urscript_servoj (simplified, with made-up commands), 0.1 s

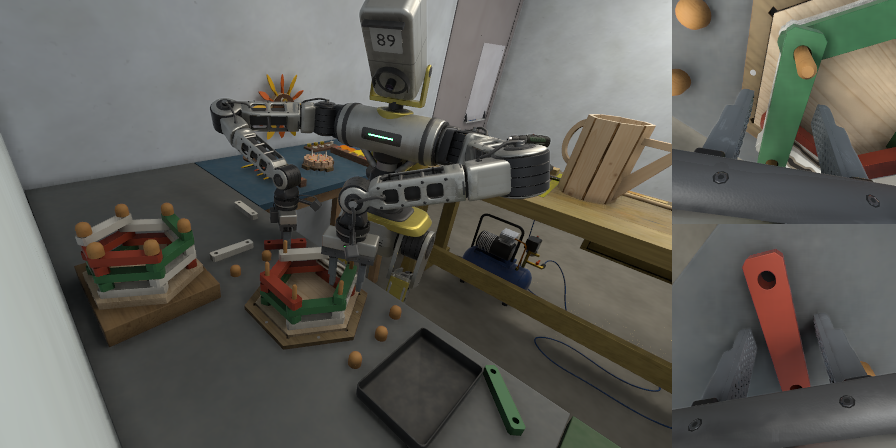R joints 91 50 -118 132 -109 70 -51, 297 -173 13, 0 0 -100, 69 72 0, 50. L joints 102 30 -112 103 97 -72 -94, 428 106 88, 0 0 -100, 28 -96 0, 50. Torso joints 432. Base. Camera 956 367 553, -76 -43 -48, -53 84 9
right: servoj([1.5806, 0.8655, -2.0590, 2.2954, -1.8986, 1.2160, -0.8875])
right: rq_move(140)
left: servoj([1.7771, 0.5264, -1.9607, 1.7913, 1.6870, -1.2597, -1.6438])
left: rq_move(140)
set_torso([0.432])
set_base([0.000, 0.000, 0.0000])

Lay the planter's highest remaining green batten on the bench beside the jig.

left: servoj([1.7766, 0.5339, -1.9581, 1.7970, 1.6848, -1.2540, -1.6448])
left: rq_move(232)
set_base([0.000, 0.000, -0.0001])
